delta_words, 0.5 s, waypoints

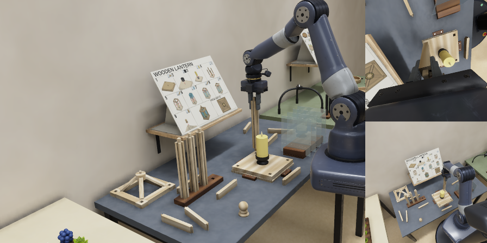R 281 487 1606, 0 100 0, 75 0 -66, 24. Base. Camera 1462, -3 31 95, 100 9 0

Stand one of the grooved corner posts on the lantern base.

R left 2 down 20 tipaway 0 close 24
